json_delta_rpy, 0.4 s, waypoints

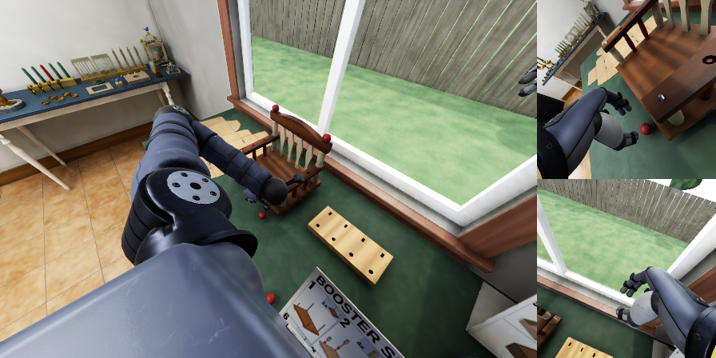R 646 71 552, -1 39 -92, 99 11 3, 26, tips 15 26 124, 24 67 125, 6 67 125, -10 40 66, -21 39 60. L 295 396 101, 0 0 -100, -6 -100 0, 41, tips 15 -19 124, 24 -75 125, 6 -75 125, -10 -40 66, -22 -39 60. Base. Head 55 49. Camera 95 64 676, 38 54 -75, 82 -57 0

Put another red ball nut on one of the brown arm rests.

{"right": {"position": {"x": 0.1, "y": 0.3, "z": -0.3}, "thumb": {"thumb_x": 0.1, "thumb_y": -0.7, "thumb_z": -0.3}, "index": {"index_x": 0.0, "index_y": 0.1, "index_z": 0.0}, "middle": {"middle_x": 0.0, "middle_y": 0.4, "middle_z": 0.0}, "ring": {"ring_x": -0.1, "ring_y": 0.0, "ring_z": -0.1}, "little": {"little_x": 0.2, "little_y": 0.0, "little_z": 0.1}}, "left": {"position": {"x": 0.5, "y": -4.8, "z": -82.6}, "rotation": {"roll": -0.6, "pitch": 0.4, "yaw": 4.6}, "grip": 0.42, "thumb": {"thumb_x": 0.3, "thumb_y": 0.0, "thumb_z": 0.0}, "index": {"index_x": 0.0, "index_y": -0.1, "index_z": 0.0}, "ring": {"ring_x": 0.0, "ring_y": 0.1, "ring_z": 0.0}, "little": {"little_x": 0.5, "little_y": 0.0, "little_z": -0.5}}, "base": {"forward": -0.1, "left": 0.0, "turn_left": 0.0}, "head": {"pan": -0.1, "tilt": 0.0}}
